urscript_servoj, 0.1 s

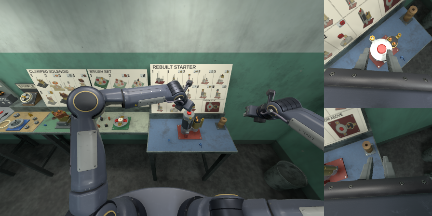R joints 93 31 88 101 113 -48 26, 484 -476 261, 56 -15 -82, -26 -97 0, 21. L joints -11 51 45 82 117 -49 27, 540 -145 265, 40 -40 -82, -71 -70 0, 38. Torso joints 535. Base. Head 0 45. Camera 54 -2 749, 71 0 -71, 0 -100 0
servoj([1.6256, 0.5418, 1.5350, 1.7642, 1.9660, -0.8311, 0.4586]) # right
rq_move(205) # right
servoj([-0.1880, 0.8986, 0.7830, 1.4232, 2.0428, -0.8512, 0.4672]) # left
rq_move(167) # left
set_torso([0.535])
set_base([0.000, 0.000, 0.0000])
set_head([0.0016, 0.7860])

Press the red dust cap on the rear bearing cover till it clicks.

servoj([-0.0679, 0.7847, 0.8308, 1.5587, 2.0873, -0.8299, 0.4373]) # left
set_base([0.000, 0.000, -0.0001])
